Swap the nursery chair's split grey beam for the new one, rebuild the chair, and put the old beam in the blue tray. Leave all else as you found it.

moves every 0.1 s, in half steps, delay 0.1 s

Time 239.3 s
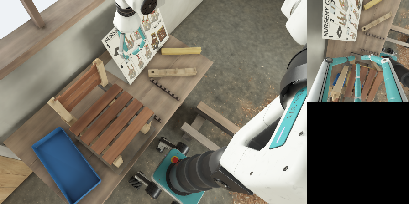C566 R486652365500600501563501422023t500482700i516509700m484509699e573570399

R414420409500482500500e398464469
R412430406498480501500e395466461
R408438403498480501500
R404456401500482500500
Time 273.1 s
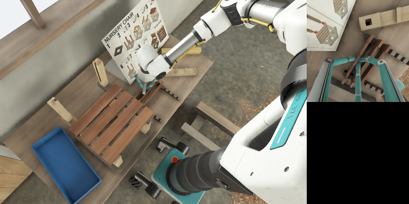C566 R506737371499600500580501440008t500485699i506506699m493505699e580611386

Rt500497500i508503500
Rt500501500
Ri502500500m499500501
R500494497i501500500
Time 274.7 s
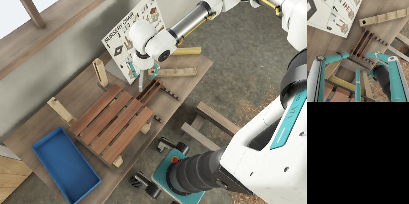C566 R501689357502600498580498440066t500461699i534520699m466520700e580592395

R461398406497500495500
R453412394497500495500
R440432386497500495500
R428450384497500495500
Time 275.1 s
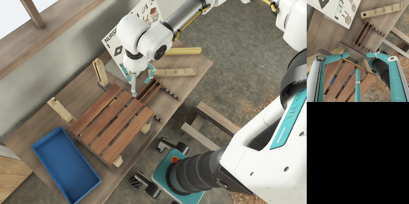C566 R494674340504600497580495440066t500461699i534520699m466520700e566590393

R411470391497500495500
R399486402497500495500
R383500421
R376512438498500497500e388504427
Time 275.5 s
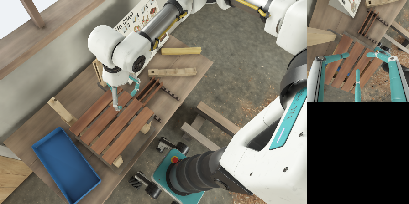C566 R481671325507600495579492440066t500461699i534520699m466520700e550591387

R381526459
R397536475499500498500
R430544488
R462542495
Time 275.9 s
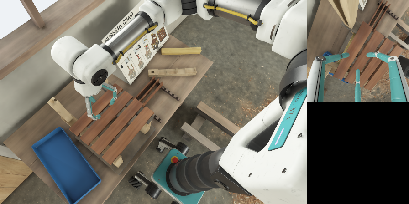C566 R460677319509599494579489440066t500461699i534520699m466520700e531593372

R486530498
hold
hold
hold
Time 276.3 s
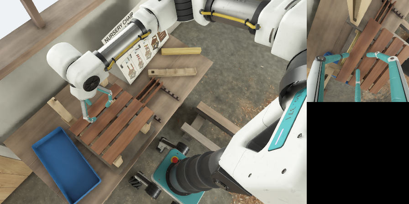C566 R458680319509599494579490440066t500461699i534520699m466520700e530595371

hold
R500508497
R499520498
R499528498
R499526498500502500500
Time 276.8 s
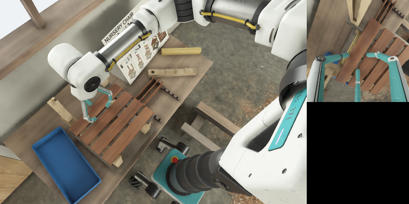C566 R458682319508599494579490440066t500461699i534520699m466520700e530596370

R499518498
hold
Rm500501500
Rt500503500m503499500
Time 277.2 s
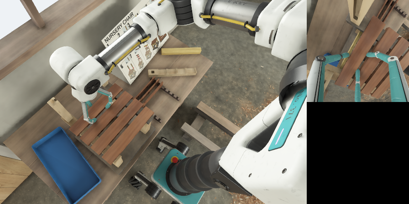C566 R458685319508599494579490439066t500461699i534519699m466519700e530597369

R503502498t500508500m508496500
Rt500512500m511494500
Rt500501500i498500500m502499500
Rt500504499i493496499m504496498
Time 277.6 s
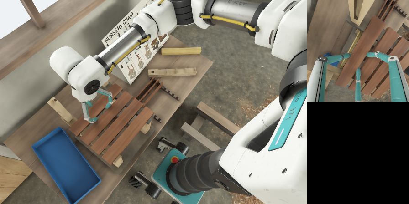C566 R458685319508599494579490439059t500466700i534519699m471519700e530597369

Rt500508498i487493498m509493497
Rt500511497i486492497m512492496
Rm511492497
Rt500513498i490492498m510491498
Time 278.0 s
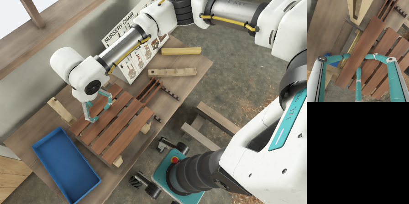C566 R458686319508599494579490439049t500465699i524517698m477518698e530597370

Rt500513498i494492499m506491499
hold
hold
hold
Ri497491499m504490498
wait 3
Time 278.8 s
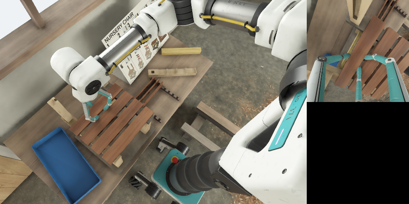C566 R458686319508599494579490439048t500465699i522517698m478517698e530597370

R500486497i497490498
R503472498
R518456502m503489498
R539448507
R573448517
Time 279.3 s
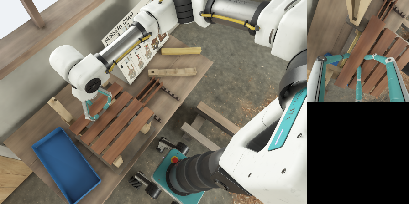C566 R460681319508599494579490439047t500464699i522516698m478516698e532595372

R603454528501500502500i494493498m506493498
R622464539
R631472545501500502500e612480576
R633478551501500502500
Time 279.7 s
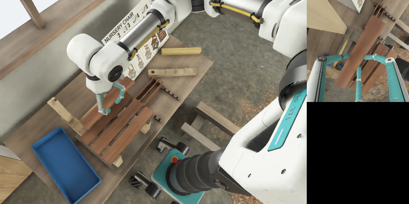C566 R473675324507600494579491439047t500465699i522517698m479517698e542593381

R632484556501498502500
R628488564
R624492569503500500500
R618498578503500500500
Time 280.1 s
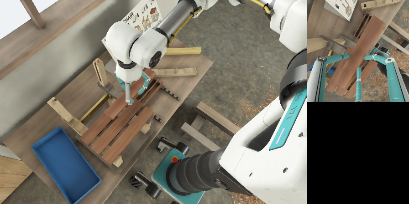C566 R498672335505600495579493440047t500465699i522517698m479517698e569589394

R615506583503500500500
R610520587503500500500
R603538581503500500500
R595566563503500500500
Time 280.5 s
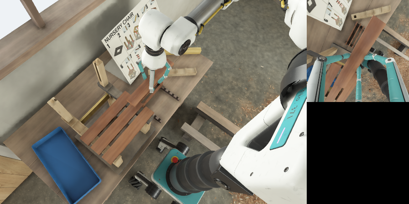C566 R514673347504600496579495439047t500465699i522517698m479517698e588586398

R584590539504500502500i495491498m505491498
R569610511
R556622485504500502500e537540484
R543628467502500503500e516550481
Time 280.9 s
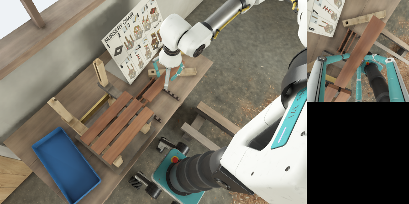C566 R530689356503600498579496439047t500465699i522517698m479517698e605590396

R535632459502500503500
R528634456502500503500
R523634457502500503500
R518628463502498503500
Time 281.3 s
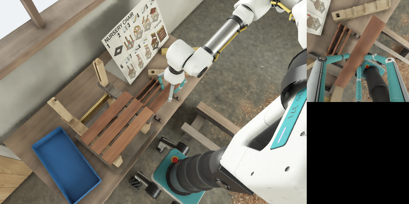C566 R535709351502600499579497439047t500465699i522517698m479517698e604598393

R514618471502500503500
R507594483
R503570490
R502540496501500502500
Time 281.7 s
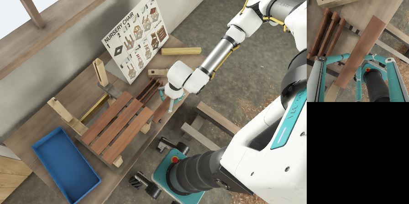C566 R537729346501600499579499439047t500465699i522517698m479517698e601609388

hold
hold
hold
hold
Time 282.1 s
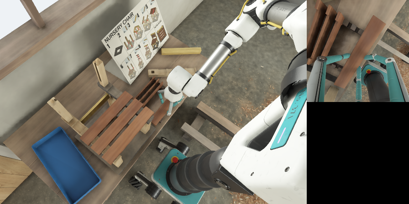C566 R537735346500600500579500439047t500465699i522517698m479517698e601611386

R500504497501500502500
R500510497t500510498i497493498m504493498
R500514497t500503500i499498500m501498500
R499514498t500499500i501500500m499500500
Rt500499500i501501500m499501500
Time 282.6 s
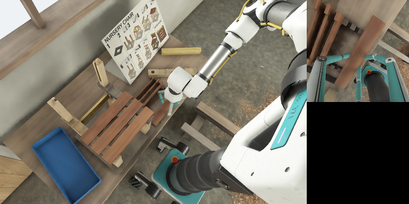C566 R537737346500600500579500439049t500464700i522517698m478517698e600612386

Rt500499500i502501500m498501500
Rt500498500i502501500m497501500
Ri502501500
hold
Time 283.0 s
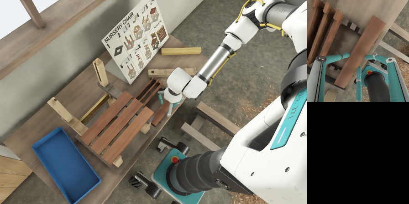C566 R537738346500600500579500439053t500461700i524518698m476518698e600613386

Rt500501500i505501501m495501501
Rt500499500i508502501m492502501
Rt500499500i508501501m492502501
Rt500499500
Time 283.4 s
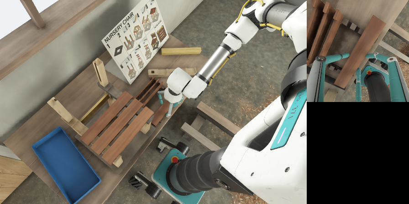C566 R537738346500600500579500439062t500461700i531520699m469520699e600613386

Rm497500500
R499486498i501500500
R498466497i501500500
R488436494
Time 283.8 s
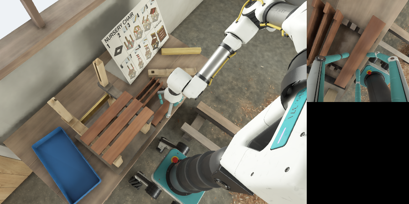C566 R537736346500600500579500439067t500460700i534520699m465520699e601612386

R475410488499500498500
R461392486m501500500
R450382484498500497500
R447376484e465454527
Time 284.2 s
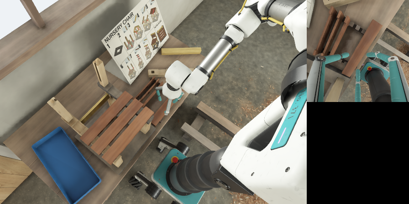C566 R533722344500600500579500439067t500460700i534520699m466520699e600608388

R448374485497500495500e462452526
R448372488
R449370490497500495500
R446372486
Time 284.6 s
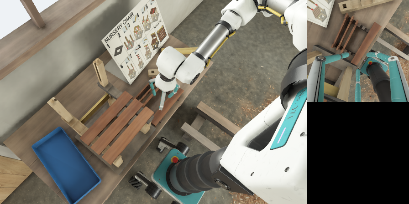C566 R524702342501600498579498439066t500460700i534520699m466520699e594601392

R439376482498500494500
R427390473
R414406460498498494500
R402428447
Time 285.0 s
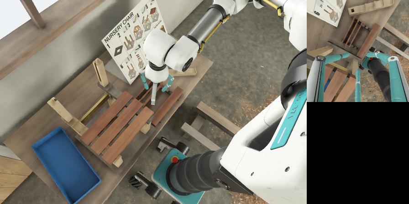C566 R513682339504600497579495439066t500460700i534520699m466520699e585595395

R394448435498500497500
R391468428498500497500
R387482423498500497500
R388494420498500497500
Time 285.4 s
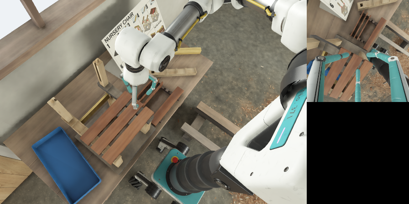C566 R496674329506600496579493440066t500460700i534520699m466520699e564594391

R387502418498500497500e380508437
R396512424e396510436
R408520432499500498500e412510437
R432526448
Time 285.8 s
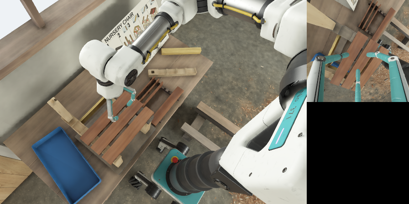C566 R478675317508599495579490440066t500460700i534520699m466520699e543596381

R457530467
R479526483
R493516493
hold
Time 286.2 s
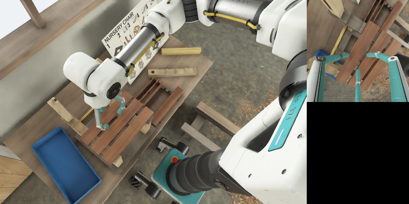C566 R470680311509599494579489440066t500460700i534520699m466520699e535598373

hold
hold
R500510497
R502520499
R502528499498500501500
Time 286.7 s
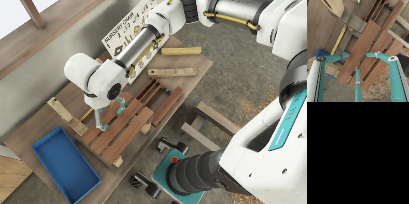C566 R470681311508599494579490440066t500460700i534520699m466520699e535599373

R502526499
R500518497
hold
Rm499501501
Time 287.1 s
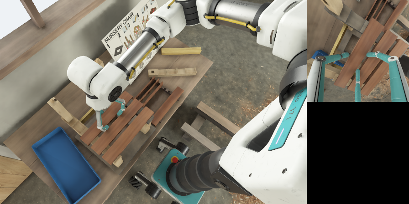C566 R470685312508599493579490440066t500460700i534519699m466519699e536601373

Rt500503500i498499501m502499501
Rt500508500i493497500m500500501
Rt500512500i490495500m500501500
Rt500501500i498500500m502500500
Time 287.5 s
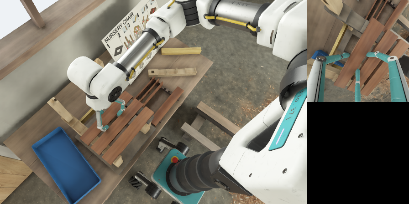C566 R470685312508599493579490440061t500464700i532518700m467518700e536601373

Rt500504499i495497499m508496499
Rt500508497i491493497m513493497
Rt500511497i487492496m515491496
Ri488492497m512492497
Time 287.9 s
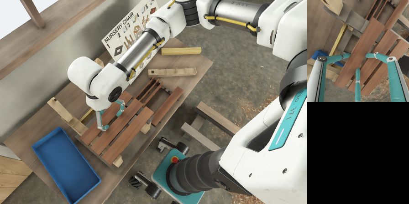C566 R470686312508599493579490440054t500465699i527518699m473517698e536601373

Rt500511498i493493498m507492498
Ri498493499m503492499
Ri499492499m502492499
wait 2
R502486496i499491499m502491499
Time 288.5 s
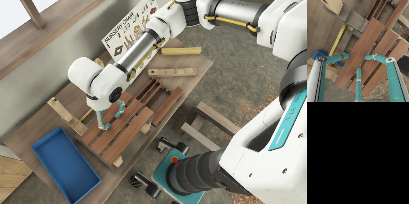C566 R470686311508599493579490440049t500465699i523517698m477517698e536601373

R503472498
R513456505
R527448518i495494499m505494499
R550448540501502502500
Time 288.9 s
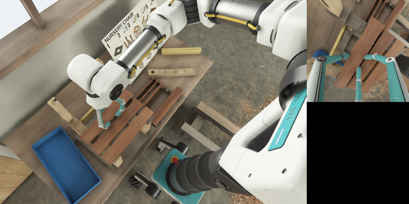C566 R471681312508599493579490440049t500464699i523516698m477516698e536600374

R573452559
R592462575503500500500
R602472582503500500500
R604482586503500500500
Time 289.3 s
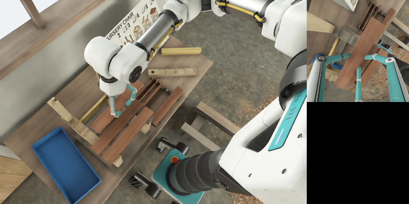C566 R483674322506600494579491439048t500464699i522517698m478517698e547595383

R607488586503500500500
R607494586503500500500i496493498m504492498
R607498583504500502500
R607504583
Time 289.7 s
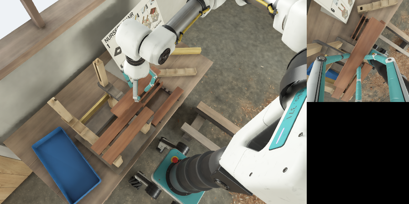C566 R503673339505600496579494439048t500464699i522517698m478517698e573591395

R608508581
R606518577503500500500i496494499m505493498
R604532569504500502500
R591554546
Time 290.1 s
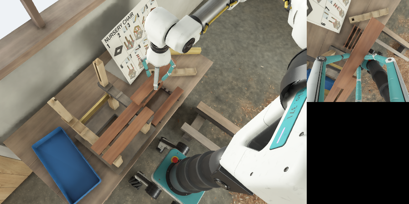C566 R520676353504600497579495439048t500464699i523517698m478517698e596587398

R573576524e580502493
R555598498503500500500e545524488
R543614482504500502500e528538485
R538624471e515552480
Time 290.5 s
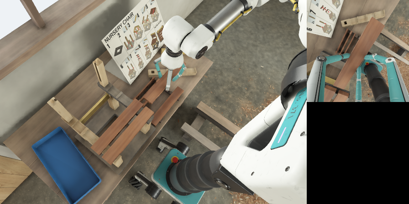C566 R530688355503600498579496439048t500464699i523517698m478517698e605588397

R534628464502500503500e508558477
R530630462502500503500e503560476
R526628464503500505500
R523620467
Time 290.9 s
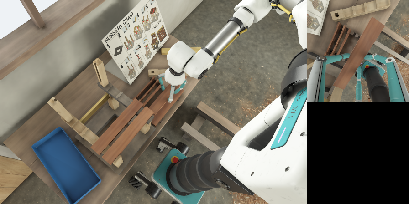C566 R536713350502600499579498439048t500464699i523517698m478517698e605600392

R520608473
R512584482
R508560490
R504534495
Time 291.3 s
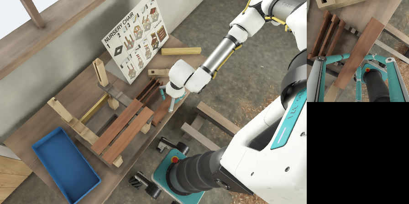C566 R538727347501600500579499439048t500464699i523517698m478517698e604607388

hold
hold
R500498497501500502500
hold
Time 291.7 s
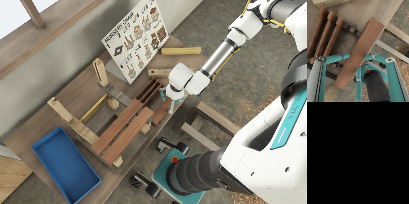C566 R538731347500600500579500439048t500464699i523517698m478517698e603609387

hold
hold
R499506498
R499514498t500508499i496495499m503495499
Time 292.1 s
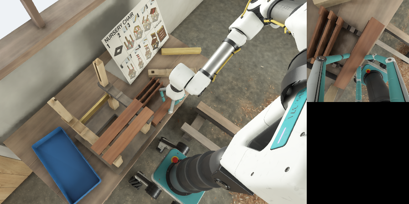C566 R538731346500600500579500439048t500464699i523517698m478517698e604610387

R499518498t500503500i499498500m501498500
R500516500t500499500i501500500m499500500
Rt500499500i501501500m499501500
Rt500499500i502501500m498501500
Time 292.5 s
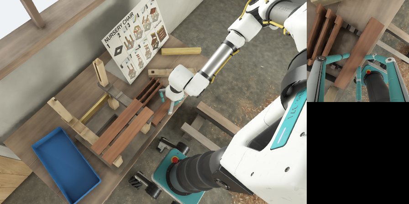C566 R538734347500600500579500439051t500462699i523517698m477517698e603611386

R500500497t500499500i502501500m498501500
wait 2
R500498497
Rt500497500i506502500m494502500
Rt500496500i508502501m492502501
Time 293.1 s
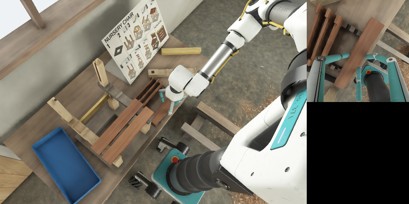C566 R538734347500600500579500439054t500461699i525519698m475519698e603611386

Rt500498500m492501501
Rt500501500i504500501
R499484498t500502500
R498462497m499500500
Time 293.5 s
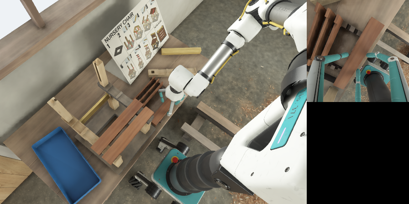C566 R538734347500600500579500439066t500459699i533520699m467520699e603611386

R488432494499500498500t500501500
R475406488
R461386483498500497500
R451374478498500497500
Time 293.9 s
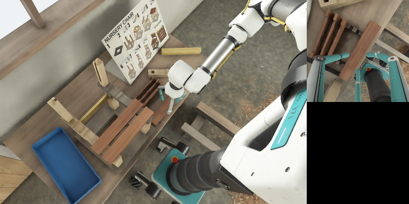C566 R536723346500600500579500439066t500460699i534520699m466520699e603608388

R448368478497500495500
R448366478e460454526
R448366478497500495500
R444368473
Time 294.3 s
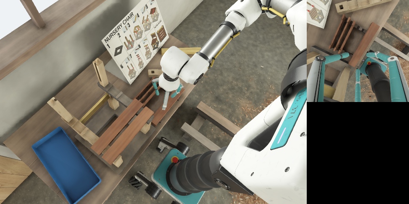C566 R526699342502600498579497439066t500460699i534520699m466520699e596600393

R439376465497500495500
R429386452
R418404438497498495500
R407426423
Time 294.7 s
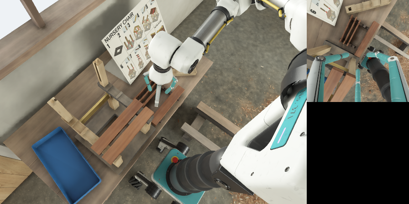C566 R517682337503600497579495439066t500460699i534520699m466520699e587596395

R400450414497500495500
R398470403
R397486399497500495500
R399500398
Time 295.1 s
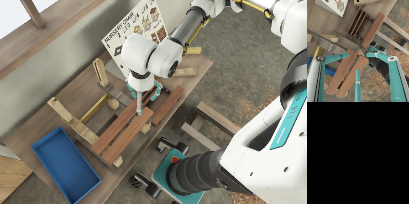C566 R498674321506600495579492439066t500460699i534520699m466520699e559598388

R405510403498500497500
R416520412
R435526431
R459532455
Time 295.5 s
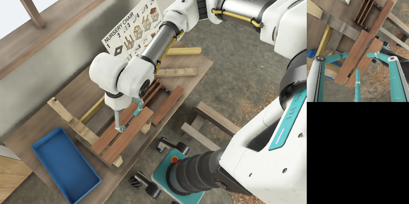C566 R485676307509599494579489439066t500460699i534520699m466520699e544600379

R481528477
R495518489
R499508496
hold
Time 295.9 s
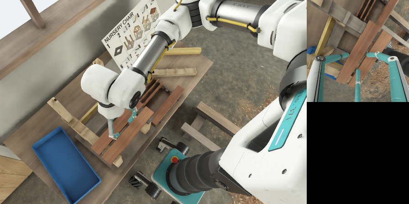C566 R481680303508599494579490439066t500460699i534520699m466520699e539603374

hold
hold
R500510497
R500520497
R502528496500498500500
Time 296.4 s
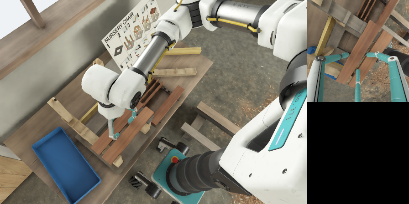C566 R481681303508599493579490439066t500460699i534520699m466520699e539604373

R501526494
R501518494
hold
Rm499501501
